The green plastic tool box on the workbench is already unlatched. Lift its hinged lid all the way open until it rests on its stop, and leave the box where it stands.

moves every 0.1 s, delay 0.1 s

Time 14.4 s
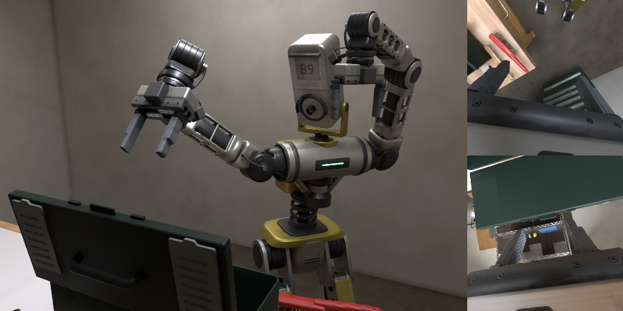C514 R460543419469572438590500456068e461537514 L576540494500600500595500532110e623512542

hold
hold
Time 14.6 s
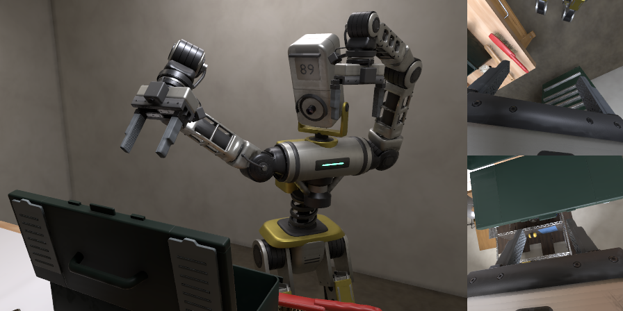C514 R460543419469572438590500456068e461537514 L576540494500600500595500532110e623512542

hold
hold
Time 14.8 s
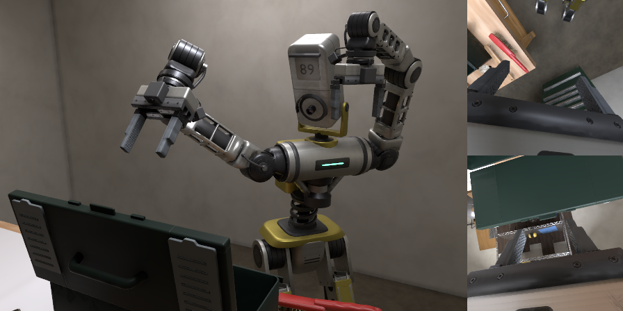C514 R460543419469572438590500456068e461537514 L576540494500600500595500532110e623512542

done
